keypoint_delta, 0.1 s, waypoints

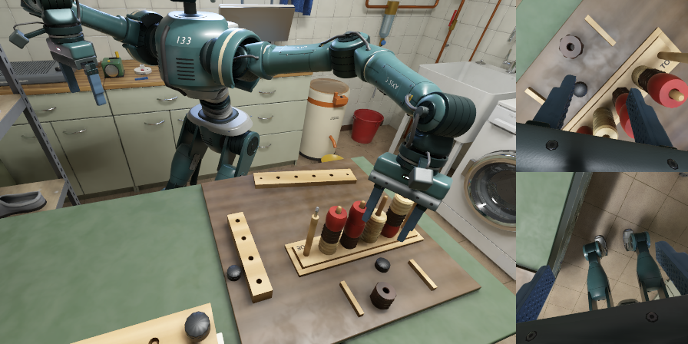R -413 276 649, 0 100 0, -81 0 58, 110. L 250 372 336, -16 97 -17, -74 0 67, 56. Base. Camera 544, 3 61 79, 100 -4 0

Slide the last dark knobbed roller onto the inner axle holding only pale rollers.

R500500500 L515544483484492467496492481 B500500500
